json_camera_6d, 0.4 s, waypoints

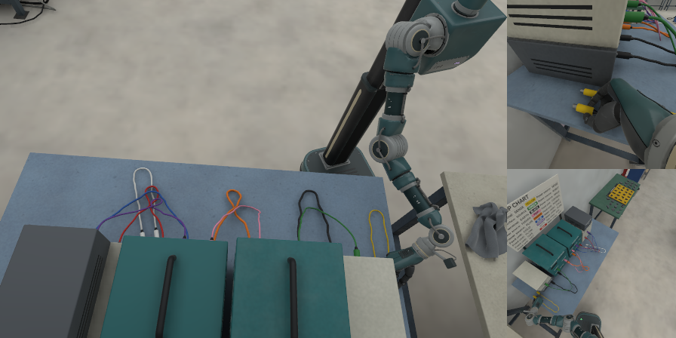R 461 381 1086, -9 91 40, -100 -8 -4, 4, tips 16 32 123, 16 60 124, 7 43 66, -9 40 59, -21 40 53. Base. Camera 1108, 8 -48 -87
{"arm": {"position": [0.461, 0.381, 1.086], "rotation": [0.002, 0.407, -0.914, -0.996, -0.083, -0.039], "gripper": 0.004, "thumb": [0.016, 0.032, 0.123], "index": [0.016, 0.060, 0.124], "middle": [0.007, 0.043, 0.066], "ring": [-0.009, 0.040, 0.059], "little": [-0.021, 0.040, 0.053]}, "base": [0.000, 0.000, 0.000]}

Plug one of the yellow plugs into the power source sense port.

{"arm": {"position": [0.464, 0.365, 1.073], "rotation": [0.007, 0.407, -0.914, -0.996, -0.081, -0.044], "gripper": 0.000, "thumb": [0.016, 0.044, 0.120], "index": [0.017, 0.049, 0.121], "middle": [0.007, 0.044, 0.063], "ring": [-0.009, 0.040, 0.057], "little": [-0.021, 0.041, 0.051]}, "base": [0.000, 0.000, 0.000]}
